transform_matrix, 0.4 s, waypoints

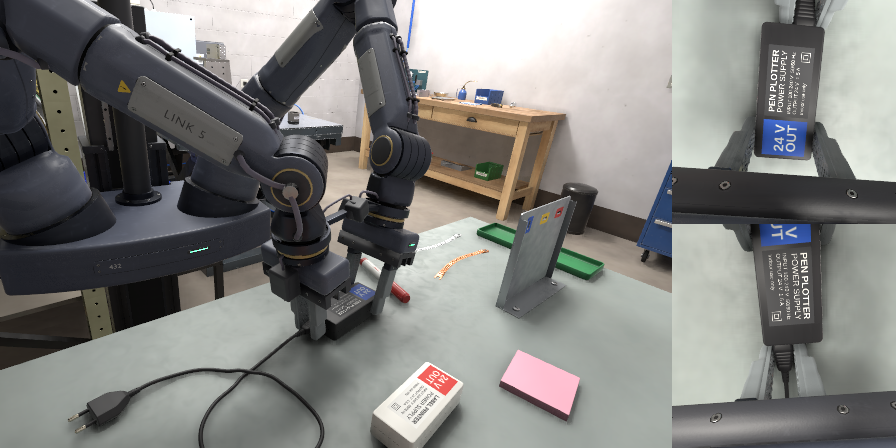R 478 119 21, -5 17 -99, 97 26 0, 19. L 461 223 20, 7 -25 -97, -97 -25 0, 50. Camera 848 -125 359, -74 55 -39, 57 82 7
right matrix: -0.251 0.967 -0.048 0.478 0.953 0.255 0.165 0.119 0.172 -0.004 -0.985 0.021; gripper: 0.019
left matrix: 0.236 -0.969 0.066 0.461 -0.937 -0.246 -0.247 0.223 0.256 -0.004 -0.967 0.020; gripper: 0.050

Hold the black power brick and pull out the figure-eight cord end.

right matrix: -0.251 0.967 -0.049 0.480 0.953 0.255 0.165 0.115 0.172 -0.005 -0.985 0.021; gripper: 0.000
left matrix: 0.237 -0.969 0.069 0.461 -0.937 -0.247 -0.247 0.224 0.256 -0.006 -0.967 0.020; gripper: 0.040
